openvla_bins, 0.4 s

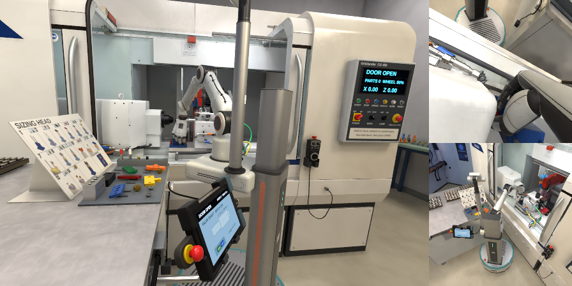R -240 -6 1647, -5 65 76, -17 75 -64, 12, tips 30 26 178, 28 57 160, 9 62 105, -14 57 94, -30 55 85. Base. Camera 1273, 4 -98 -20

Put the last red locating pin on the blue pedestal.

128 128 128 128 128 128 56 130 110 128 128 130 129 128 128 128 128 128 128 128 128 128 128 128 128
